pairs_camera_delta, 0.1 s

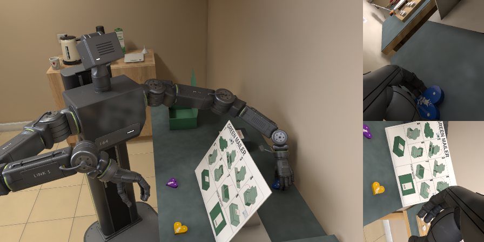R -134 232 830, 26 95 16, 84 -30 45, 30, tips 13 18 104, 17 60 105, 3 60 105, -10 61 102, -23 62 92. L 422 271 1221, 3 85 53, -9 -53 85, 43, tips 13 -11 104, 18 -66 105, 3 -68 105, -11 -61 102, -23 -63 92. Base. Camera 1662, -3 -85 -53

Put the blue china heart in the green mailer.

R: position x=+7 y=+2 z=+6 rotation rx=+1.2 ry=+0.7 rz=+1.1 grip=+2 thumb thumb_x=+0 thumb_y=-3 thumb_z=+0 index index_x=+0 index_y=+3 index_z=+0 middle middle_x=+0 middle_y=+3 middle_z=+0 ring ring_x=+0 ring_y=+3 ring_z=+0 little little_x=+0 little_y=+3 little_z=+0 | L: position x=+0 y=-2 z=-1 rotation rx=+0.2 ry=+0.0 rz=+0.0 grip=-15 thumb thumb_x=+1 thumb_y=-18 thumb_z=-3 index index_x=-1 index_y=+12 index_z=-1 middle middle_x=+0 middle_y=+7 middle_z=-1 ring ring_x=+0 ring_y=+1 ring_z=+0 little little_x=+0 little_y=+1 little_z=+0 | base forward=+0 left=+0 turn_left=+0.0
